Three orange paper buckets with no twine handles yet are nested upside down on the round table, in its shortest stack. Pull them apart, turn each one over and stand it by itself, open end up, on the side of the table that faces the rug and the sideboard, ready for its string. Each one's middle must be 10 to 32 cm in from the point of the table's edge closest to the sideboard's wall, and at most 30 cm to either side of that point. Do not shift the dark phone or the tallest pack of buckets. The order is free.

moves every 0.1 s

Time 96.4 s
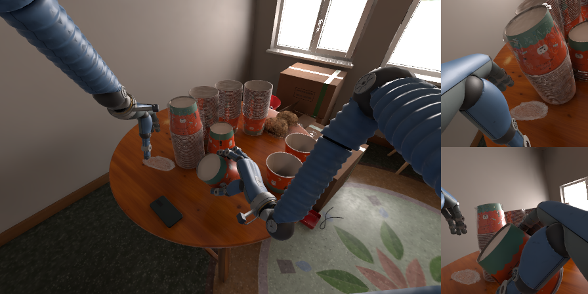C539 R502645387435554553514440579128t526499698i536652700m507654700r478654694e588540347 L427628418500600500508500400153t526517696i537333698m507332700r478331694e428477314 E495539

R522486485522493455500r500500499
R522489484523494455500r500499500
R523493484523494455500
R523497483524494455500r500498501
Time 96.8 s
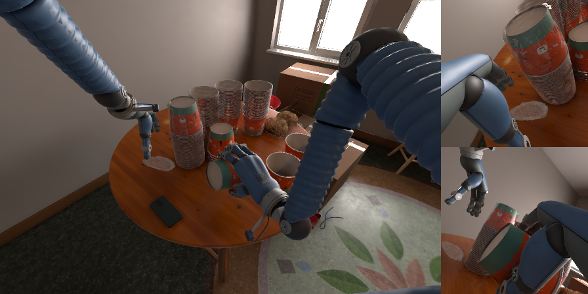C539 R512642383463566565470425559128t526499699i537652700m507654700r478654693e572525346 L427628418500600500508500400153t526517696i537333698m507332700r478331694e429477314 E495539

R524501483525494456500
R525505482526494457500r500499500
R527509482528495458500e457526497
R528513481529496459500e485538503
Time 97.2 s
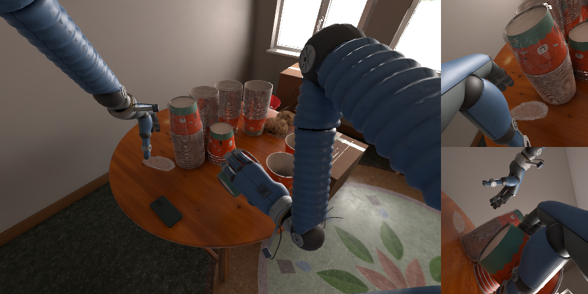C539 R522643378489555583430437532127t526500699i537652700m507654700r478654694e552525344 L427628418500600500508500400153t526517696i537333698m507332700r478331694e429477314 E495539

R526515483527497464500t501504500e518542509
R523516486523498470500r500499500e546543511
R521515488520498475500e560540510
R521518488520498475500i500497500m500499500e567545506 Le499507505
